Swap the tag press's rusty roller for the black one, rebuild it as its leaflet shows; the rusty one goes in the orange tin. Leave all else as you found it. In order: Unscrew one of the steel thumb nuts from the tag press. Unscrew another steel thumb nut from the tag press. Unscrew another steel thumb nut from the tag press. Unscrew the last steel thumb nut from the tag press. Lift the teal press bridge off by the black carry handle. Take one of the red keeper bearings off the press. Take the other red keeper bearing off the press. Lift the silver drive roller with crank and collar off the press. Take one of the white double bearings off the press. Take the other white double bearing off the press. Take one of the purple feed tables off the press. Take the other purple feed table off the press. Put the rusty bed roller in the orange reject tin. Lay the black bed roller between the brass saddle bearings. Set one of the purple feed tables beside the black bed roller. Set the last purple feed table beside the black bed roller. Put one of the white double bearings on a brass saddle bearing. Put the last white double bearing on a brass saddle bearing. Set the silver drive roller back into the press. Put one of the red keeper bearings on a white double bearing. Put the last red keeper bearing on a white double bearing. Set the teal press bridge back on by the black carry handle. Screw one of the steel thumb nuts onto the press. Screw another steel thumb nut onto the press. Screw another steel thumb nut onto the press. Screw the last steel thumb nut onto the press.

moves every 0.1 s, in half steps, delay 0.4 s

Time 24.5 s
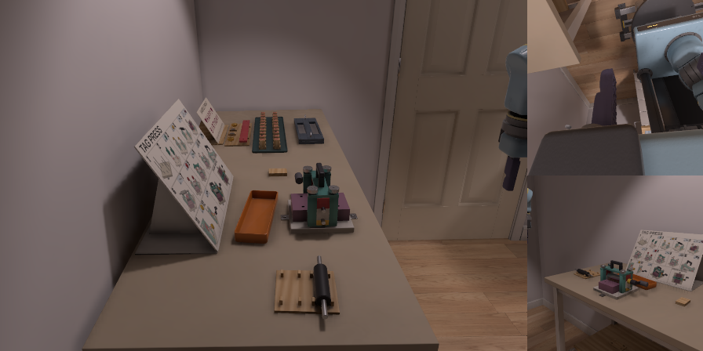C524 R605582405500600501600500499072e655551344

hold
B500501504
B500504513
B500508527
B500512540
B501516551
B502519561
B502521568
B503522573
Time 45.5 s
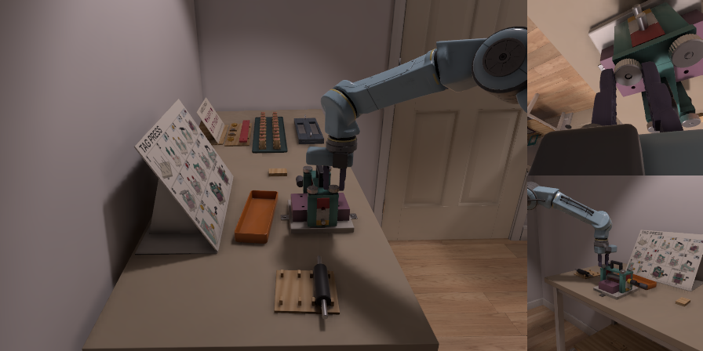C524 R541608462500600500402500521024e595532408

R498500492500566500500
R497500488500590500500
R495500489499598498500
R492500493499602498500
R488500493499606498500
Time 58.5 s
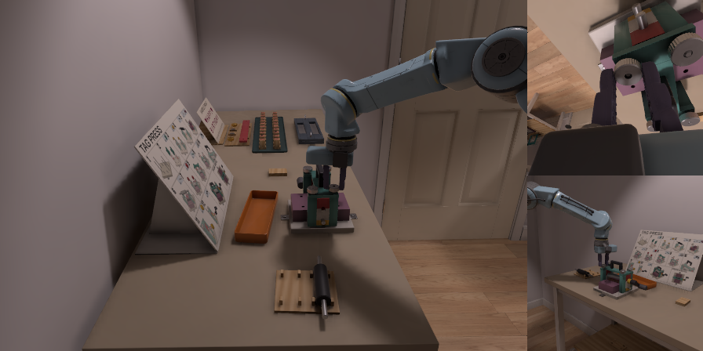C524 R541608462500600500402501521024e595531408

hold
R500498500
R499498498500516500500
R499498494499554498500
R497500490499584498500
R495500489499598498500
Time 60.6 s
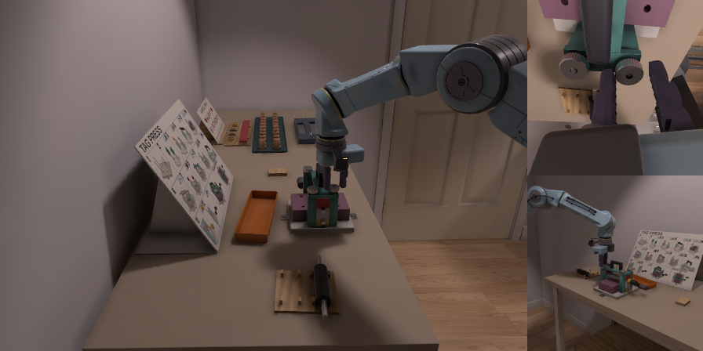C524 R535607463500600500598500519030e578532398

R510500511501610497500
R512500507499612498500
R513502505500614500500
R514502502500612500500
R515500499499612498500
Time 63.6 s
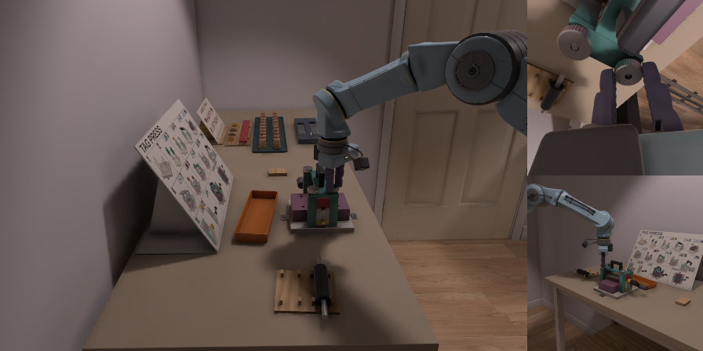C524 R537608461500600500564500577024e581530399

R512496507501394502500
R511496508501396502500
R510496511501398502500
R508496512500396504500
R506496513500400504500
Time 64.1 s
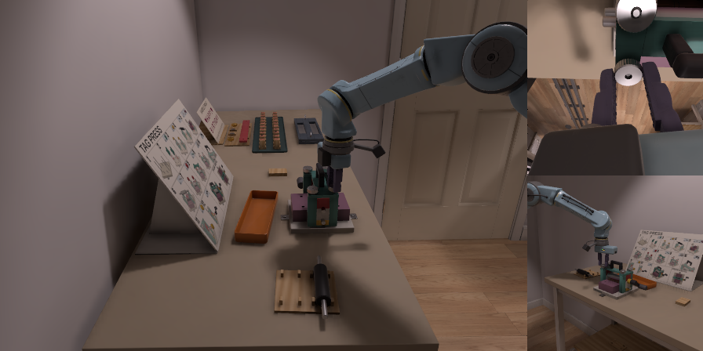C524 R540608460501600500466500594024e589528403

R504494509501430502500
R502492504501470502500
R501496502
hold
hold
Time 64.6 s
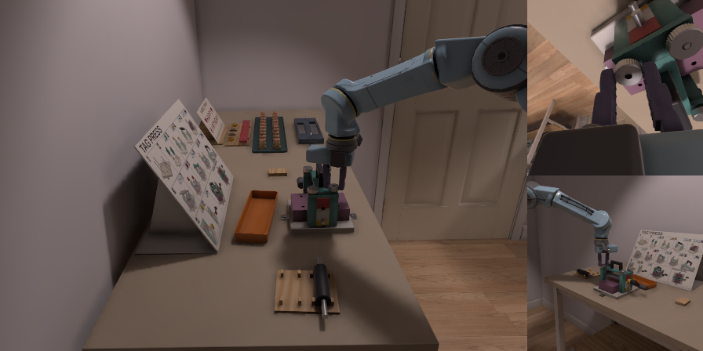C524 R541608462500600499404500528024e594531407

R501480502
R500462500502504499500
R505458497502524499500
R507472492500548500500
R513490489499572498500e491474478
R515506486499590498500e485476478
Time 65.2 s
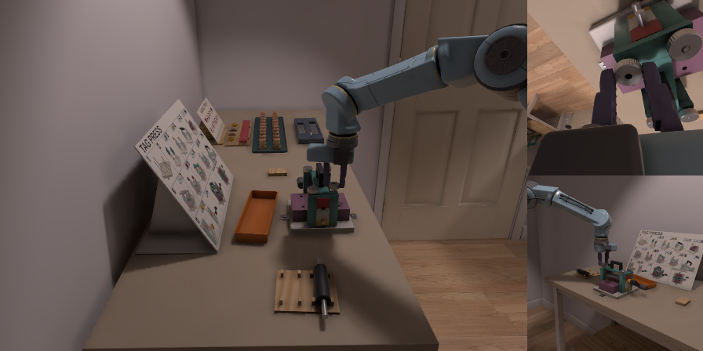C524 R542607463500600499402500521024e595530407

R515516486499596498500e490480480
R518522487499600498500
R518526487500600500500
R518530487500602500500
R518536487499602498500
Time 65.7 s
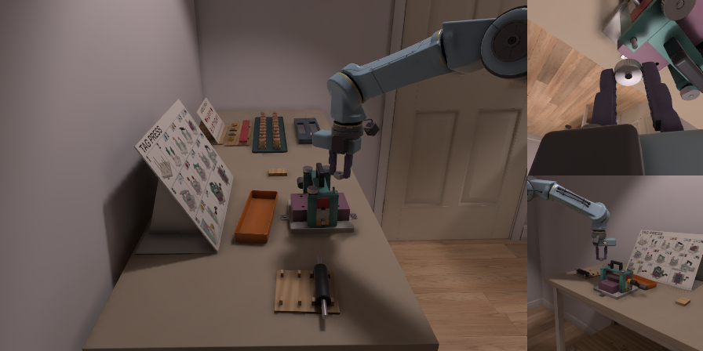C524 R544600461500600500420500560024e594523402

R517538485499602498500
R519540484499606498500
R519544484499608498500
R517550485499608498500
R519558484499608498500
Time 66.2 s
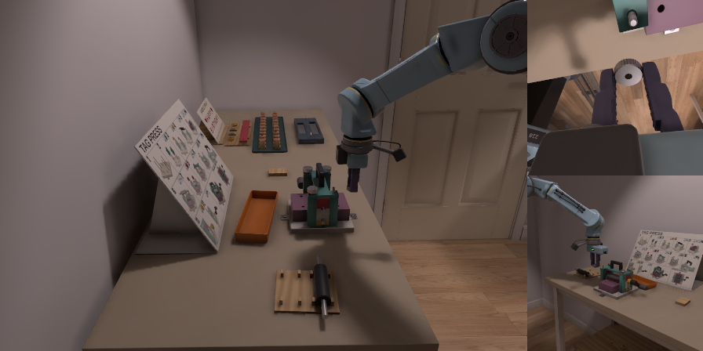C524 R549607457499600500502500600024e591520398

R520562486499600498500
R514566489499582498500
R508558494499554498500
R505546496499526498500
R502528499
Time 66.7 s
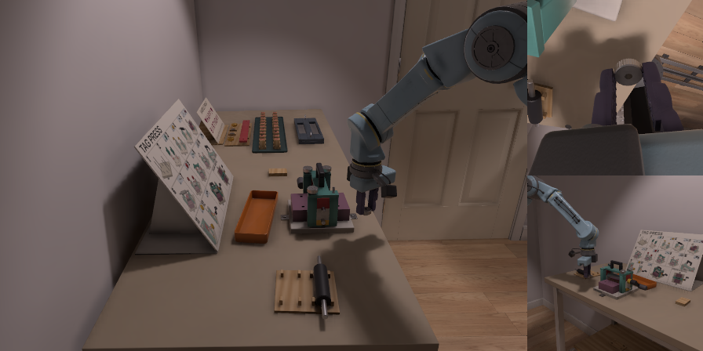C524 R554621453499600500591501542024e584522395

hold
hold
hold
hold
hold
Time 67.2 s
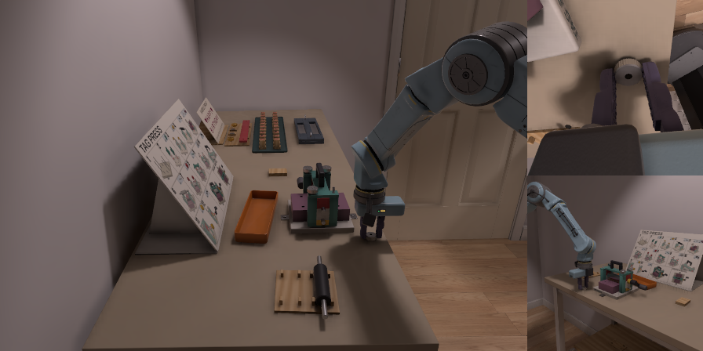C524 R557634451500600500600500499024e578529396

hold
hold
hold
hold
R500500500500500500510
R500500500500502500509
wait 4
R497498499
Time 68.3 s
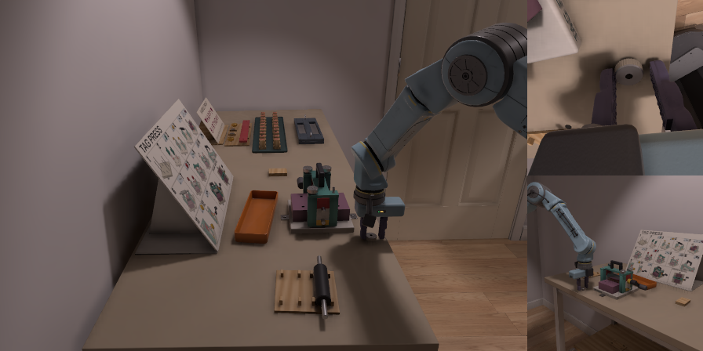C524 R557635451500600500600500499034e578529396

R496494500
R496482500
R496466502500502500497
R489436505500518500500
R480414510500540500500
R465410519500572500500
R455418526499598498500
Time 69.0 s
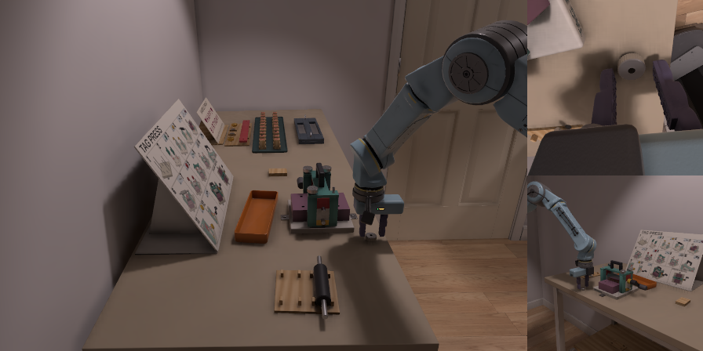C524 R556633451500600500600500499033e578528395

R448434530499610498500
R445446529500616500500
R447460528500612500500
R448468530499612498500
R451482528499606498500
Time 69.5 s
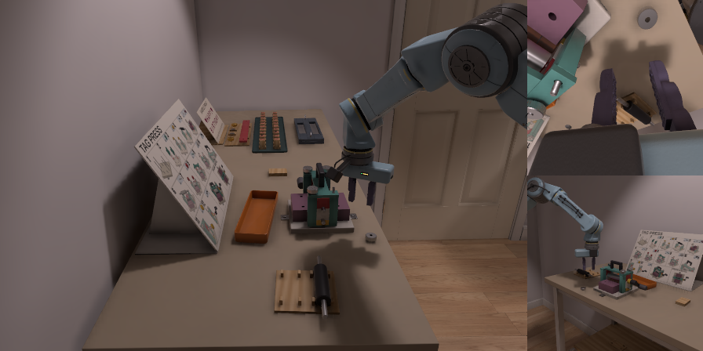C524 R549612455500600500587500450030e574523388

R453492527500602500500
R460508522500586500500
R470526517500566500500
R484540512500540500500
R494544505
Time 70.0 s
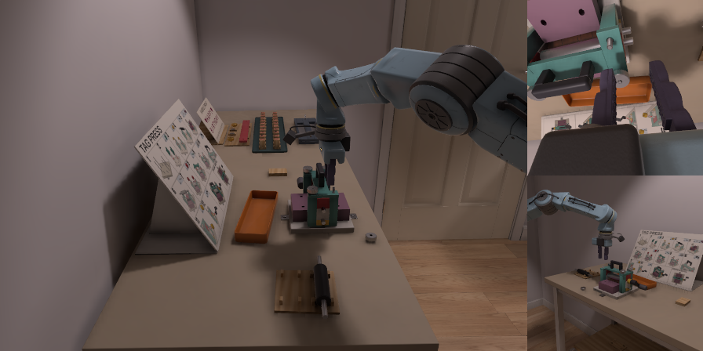C524 R534600463500600500490500401030e565536388

R500536500
R498520496501500502469
hold
hold
hold
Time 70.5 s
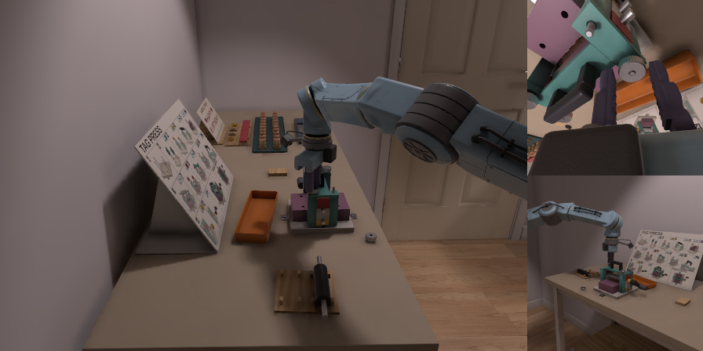C524 R528608466500600500450500414030e563549393

R501500502
hold
R501500502
hold
hold
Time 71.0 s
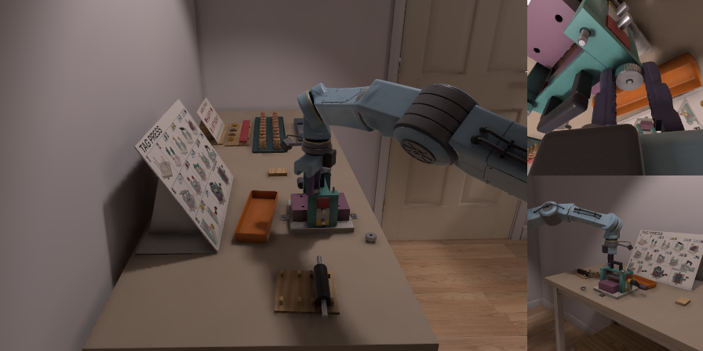C524 R528610466500600500450500414024e562550392

R496500502500454500500
R493500504500406500500
R489500501501388502500
R490500498501388502500
R491500495501388502500
R492500493500388500500
R494498492500390500500
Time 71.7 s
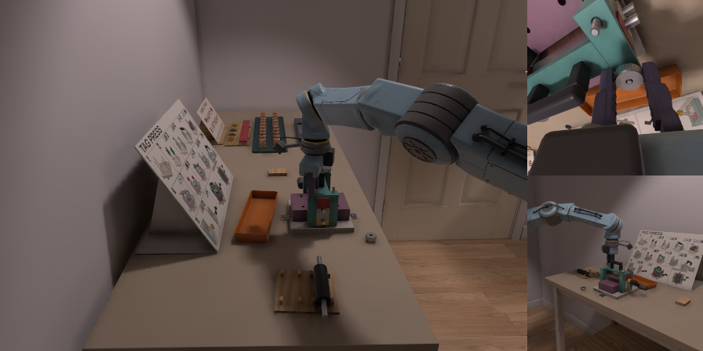C524 R527610466500600500471500404024e564550394

R495498489501388502500
R499498489501390502500
R501498488501390502500
R503498488501390502500
R505498488501388502500
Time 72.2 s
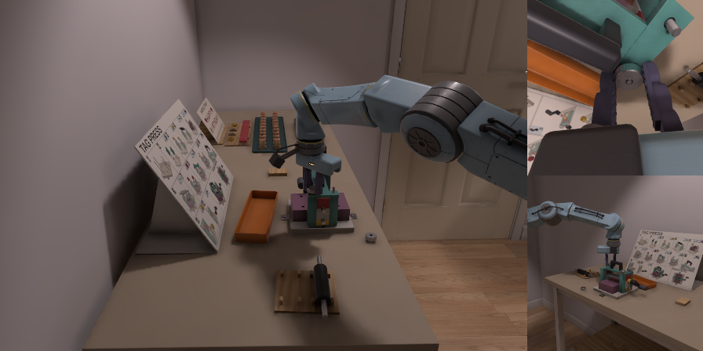C524 R524610465500600500576500435024e566549396

R508498489501388502500
R511498490501390502500
R512498492500390500500
R515498495500392500500e515480504
R516498497498390501500
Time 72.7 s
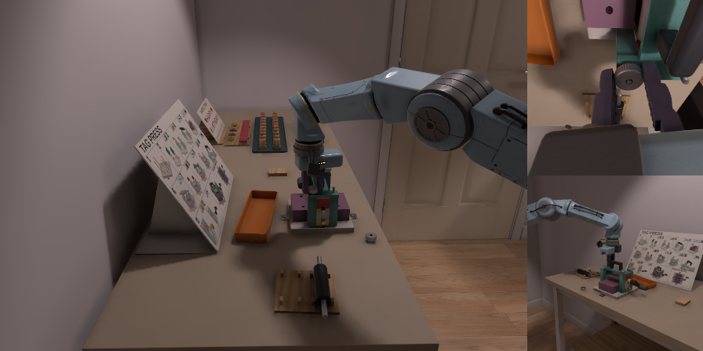C524 R523610462500600500594500534024e568544396

R515498499499390503500
R515498504501392502500
R513498505500396500500
R512498507501394502500
R512498510501394502500
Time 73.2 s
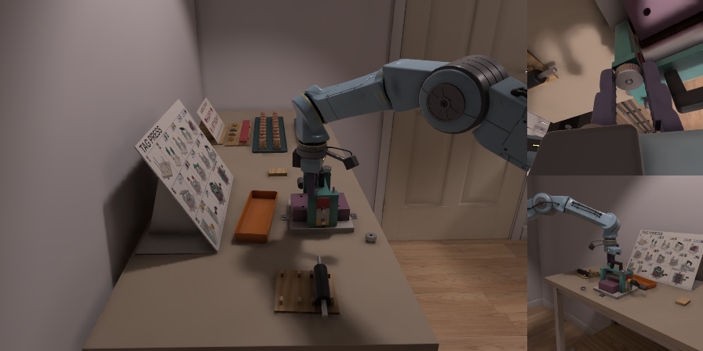C524 R525610460500600500529500596024e573539397

R510498511501396502500
R508496512501400502500
R505496511501428502500
R503496505501468502500
R502496504501492502500
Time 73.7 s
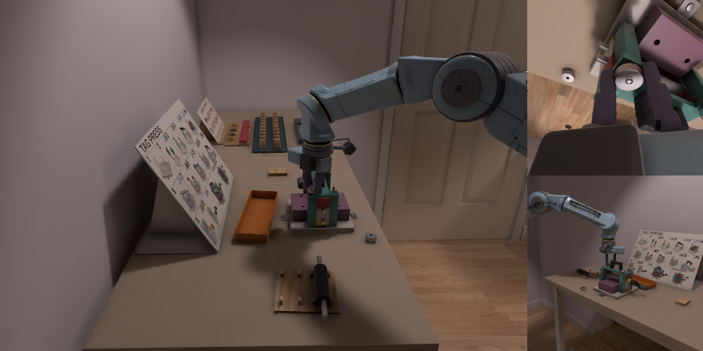C524 R528610461500600500426500567024e578537401

hold
R502496504501502502510
R502496504501502502505
R501498502
R500502496500526500500
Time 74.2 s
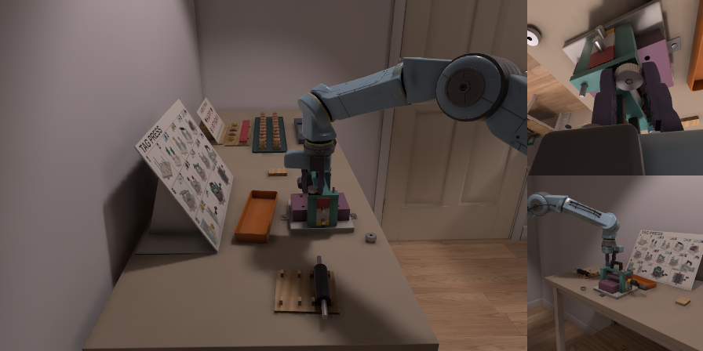C524 R529610462501600500402501521024e581539403

R500502491500566500500
R497500488500592500500
R493500490499600498500
R491500491499604498500
R488500493499606498500
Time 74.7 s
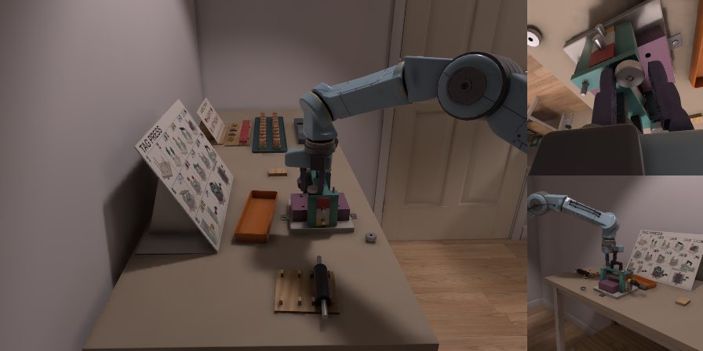C524 R529609462500600500404500529029e581538403

R488500497500604500500
R487502500500608500500
R487500502499608498500
R488500503499606498500
R489500505499608498500
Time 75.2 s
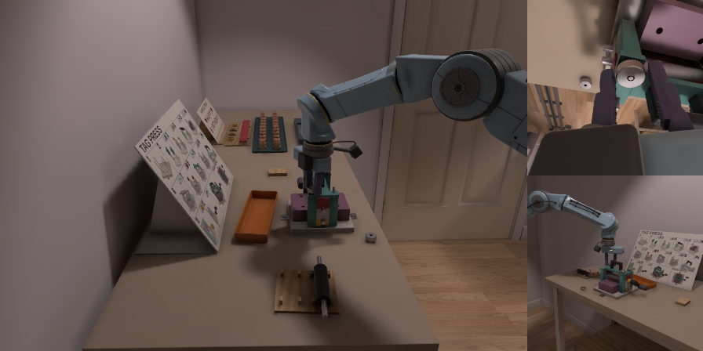C524 R527609460500600500465500594029e577536399

R491502509499608498500
R492502511499606498500
R495502512499606498500
R498502514499606498500
R501502515499608498500
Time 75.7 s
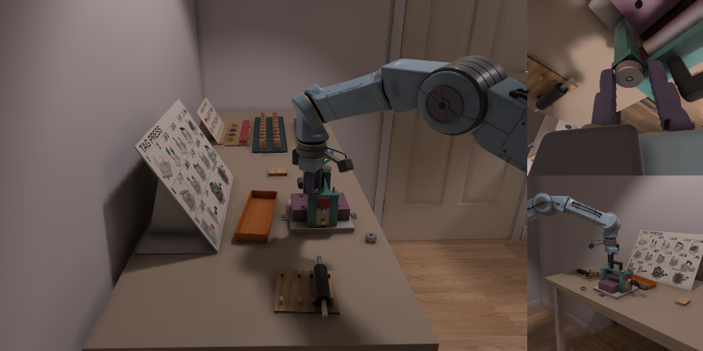C524 R524609460500600500554500584029e571540396

R503502514499610498500
R503502512499608498500
R508500512499608498500
R509500509500608500500
R510500506500606500500
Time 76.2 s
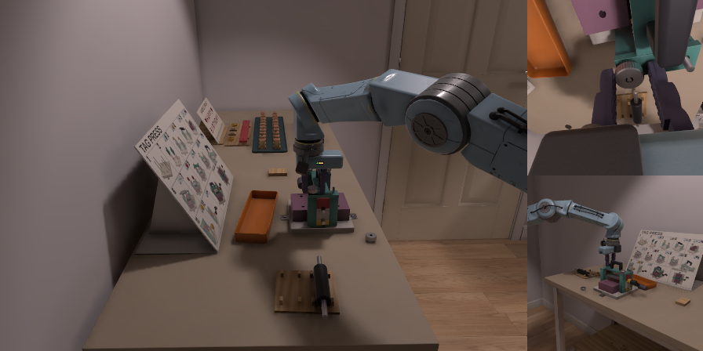C524 R523609464500600500599500489029e567547396

R512500505499606498500
R513500505499606498500e489504492
R513500500500608500500e483496484
R513500496500608500500
R513500494499606498500
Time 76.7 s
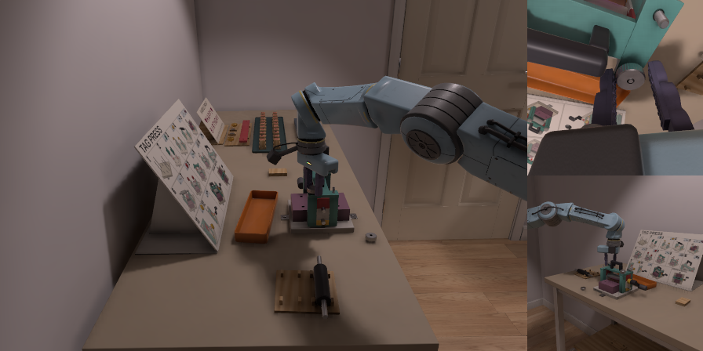C524 R525609466500600500542500409029e566550397

R507500492499602498470
R504500494500566500500
R501502497500520500500
R497500504500460500500
R494500505501412502500
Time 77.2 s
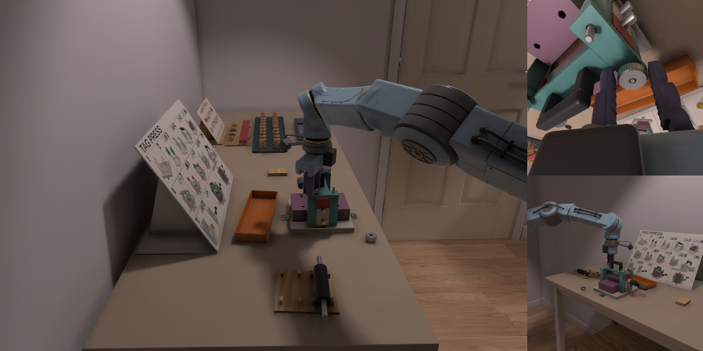C524 R528609466500600500445500417029e562550393

R491500504501392502500
R490500503501390502500
R491500500501390502500
R490500498501392502500
R491500495500392500500
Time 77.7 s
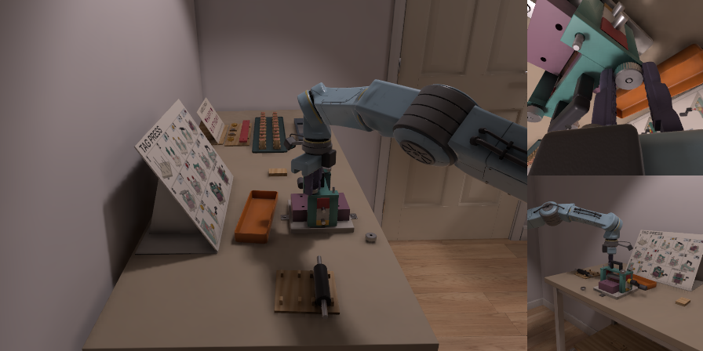C524 R528609466500600500447500415024e562549393

R493500495500390500500
R494500492500394500500
R497500490501390502500
R499500489501392502500
R501500488500392500500
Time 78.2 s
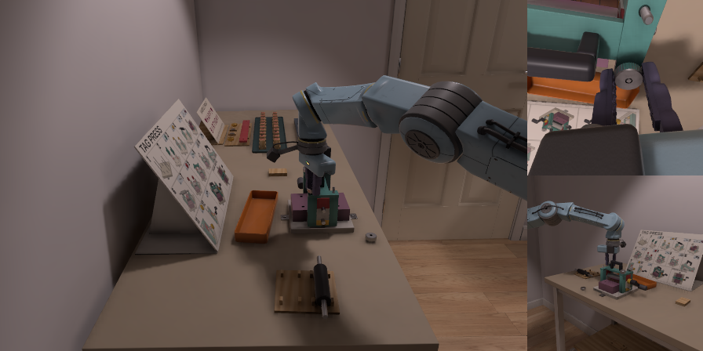C524 R525609466500600500546500411024e566549396

R504500489500392500500
R506498490501394502500
R508498489501392502500
R509498491501392502500
R512498492501394502500
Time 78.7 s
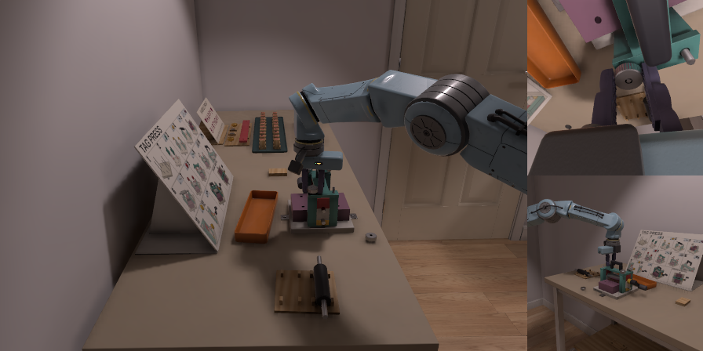C524 R523609463500600500600500492024e567546396

R513498496501392502500
R514498497500390500500
R515498499500394500500e517486507
R514498502501394502500e518488509
R513498505501392502500e522492514
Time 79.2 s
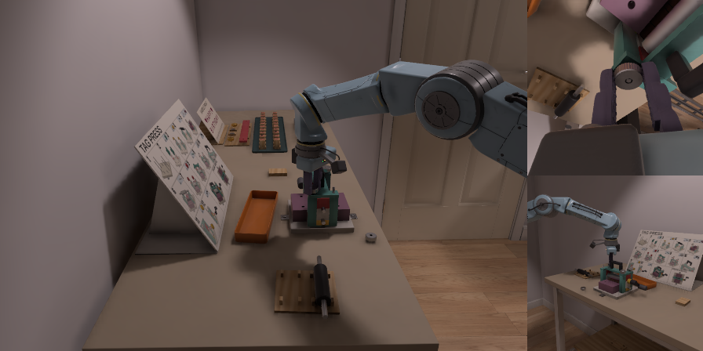C524 R524609461500600500560500580024e571540397

R512498507501394502500e523496515
R512498510501396502500e521498516
R510498511501398502500
R508498512501396502500
R505498511501416502500
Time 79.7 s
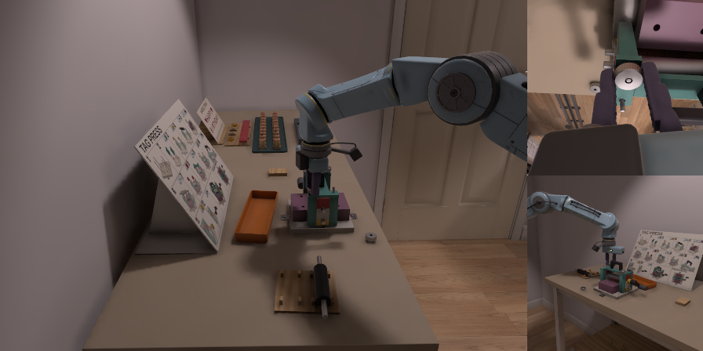C524 R527609460500600500462500593024e576537399

R504498507501456502500
hold
hold
R504498503501502502510
R503496501501508502506
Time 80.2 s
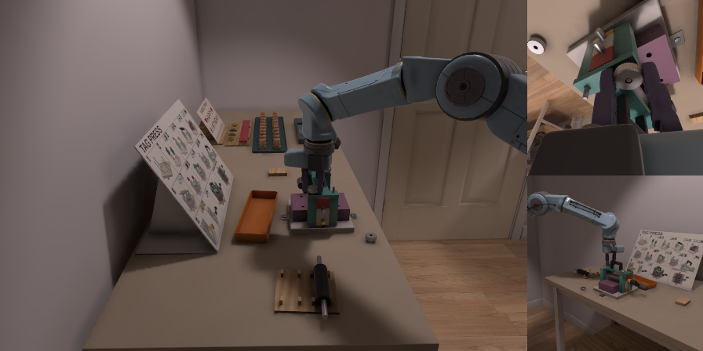C524 R529610462500600500403500526024e581538403

R503496496500542500500
R497500490500578500500
R495502489499598498500
R493500490499602498500
R490500494499604498500
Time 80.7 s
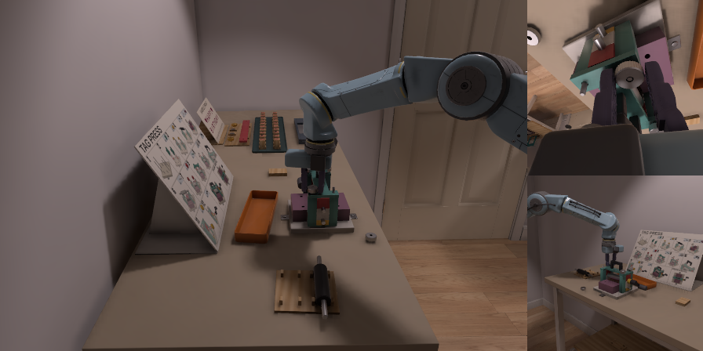C524 R529609463500600500403500523030e581538403

R488500495499606498500
R488500497499608498500
R487500500501606497500
R485500501501606497500
R487500504499610498500
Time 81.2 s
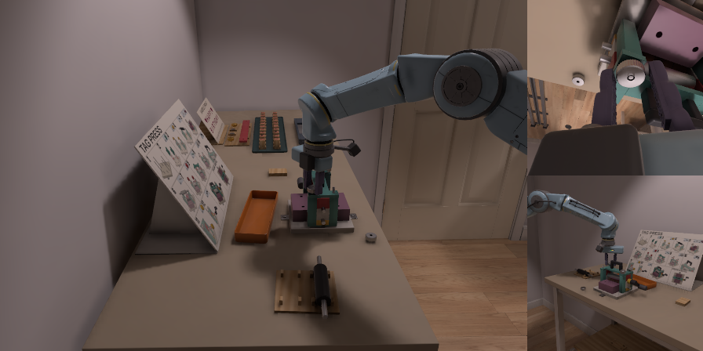C524 R528609460500600500454500589030e577536400

R490502507500610500500
R492502511500608500500
R493502512499606498500
R495502513499608498500
R498500514499608498500
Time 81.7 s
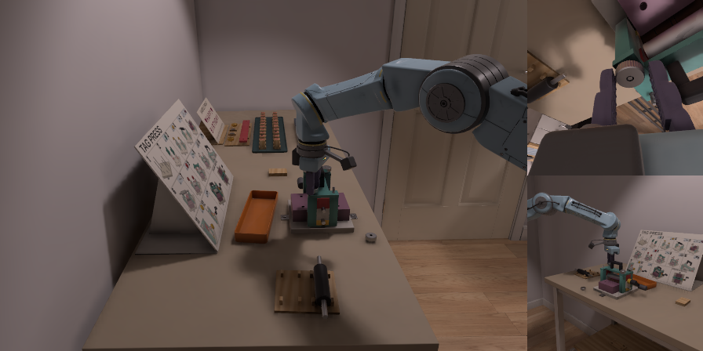C524 R525609460500600500542500591030e571540397

R502500513499608498500
R504500513499606498500
R506502513499606498500
R508502512500608500500
R509502509500608500500
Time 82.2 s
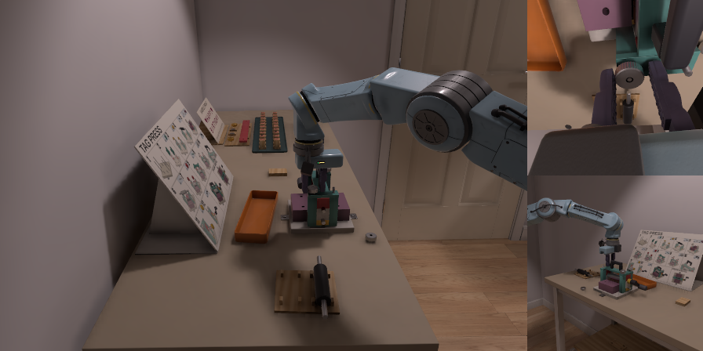C524 R523609463500600500600500500030e567546396

R511498504500606500500
R512500503497606499500
R512500503499606498500
R513502500499608498500e488498484
R511500495500608500500e481494478
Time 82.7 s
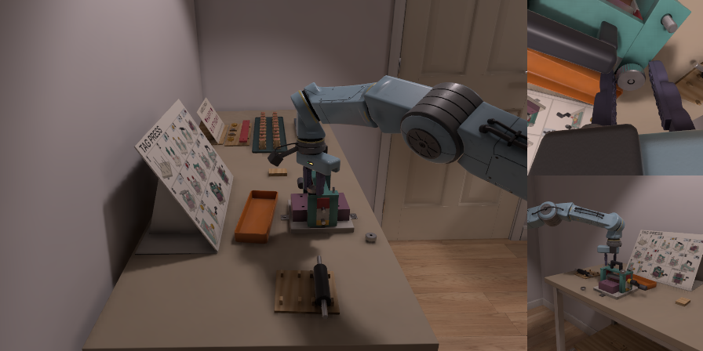C524 R524609466500600501553500415030e566550397

R510500493500606500500
R507500492500590500470
R504500494500548500500
R497498499500494500500
R495500504500440500500
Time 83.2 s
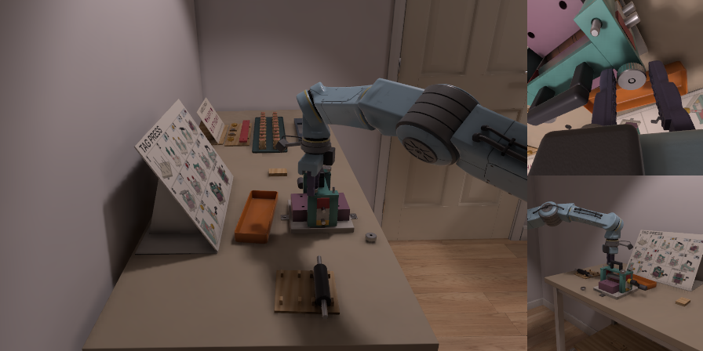C524 R528609466500600500456500410030e563550394

R492500506500402500500
R491500504501392502500
R490500503501390502500
R491500500501390502500
R490500498501390502500
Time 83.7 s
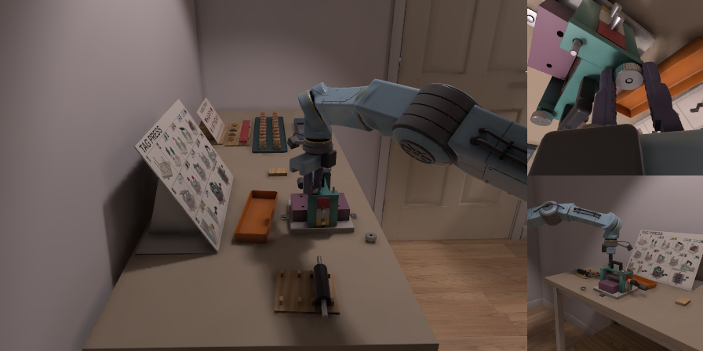C524 R528609465500600500438500422024e562549392

R491498495501392502500
R493498495501394502500
R496498491501394502500
R497498490501394502500
R499498489501394502500
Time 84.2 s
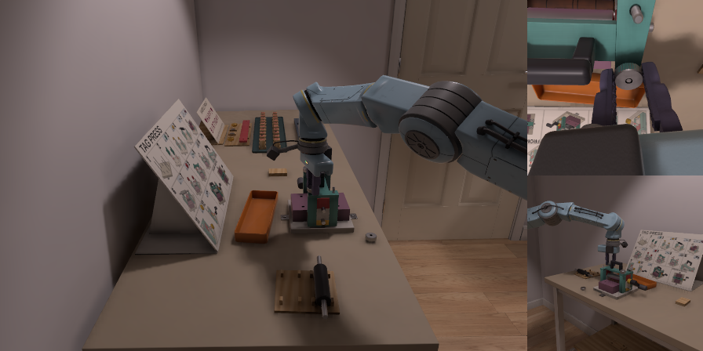C524 R525609466500600500525500403024e565549396

R501498488501392502500
R504498489501392502500
R506498490501392502500
R509498491501394502500
R512498492501394502500
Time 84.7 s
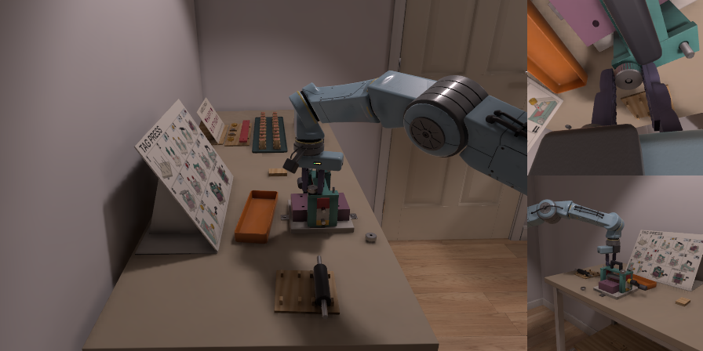C524 R523609464500600500595500470024e567547396

R513498494501396502500
R513498496501394502500
R515498499500392500500
R516498501500394500500
R515498504501392502500
